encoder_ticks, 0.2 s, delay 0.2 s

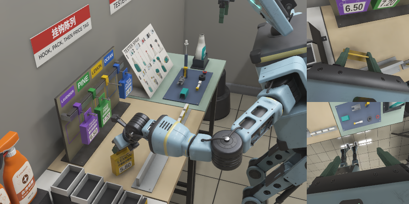R joints 3 134 56 111 -42 96 -127, 357 -243 445, 0 0 -100, 0 -100 0, 110. L joints 82 67 -59 83 89 -56 -19, 605 453 124, 50 -28 -82, -47 -88 1, 51. Torso joints 436. Base. Camera 127 1355 997, 29 -78 -55, -94 -34 -2
2078,3575,2685,3307,1568,3141,603,110,2978,2809,1373,2987,3065,1408,1830,51,436,0,0,2048

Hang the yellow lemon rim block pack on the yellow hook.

2078,3575,2685,3307,1568,3141,603,110,3051,2763,1372,3059,2944,1332,2048,49,436,0,0,2048
